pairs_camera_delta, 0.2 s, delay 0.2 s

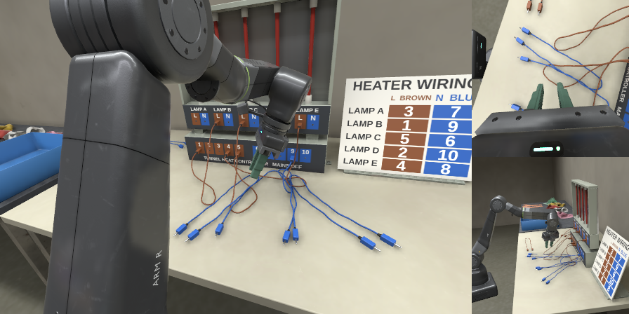R 50 35 602, -33 84 42, -1 -45 89, 27. Base. Camera 430, -9 -89 -45

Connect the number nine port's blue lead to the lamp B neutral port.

position x=-51 y=+31 z=-27 rotation rx=-3.4 ry=-31.9 rz=-15.9 | base forward=+0 left=+0 turn_left=+0.0
